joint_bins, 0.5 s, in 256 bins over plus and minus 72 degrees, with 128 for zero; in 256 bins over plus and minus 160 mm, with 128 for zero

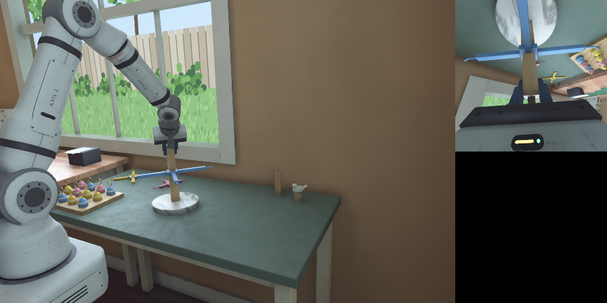R joints 4 21 115 64 32 -101, 624 63 214, 46 44 -77, -70 71 0, 26. Torso joints 415. Camera -278 -691 487, 84 48 -24, 48 -88 -5

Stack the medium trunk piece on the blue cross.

128 129 128 130 127 126 43 128
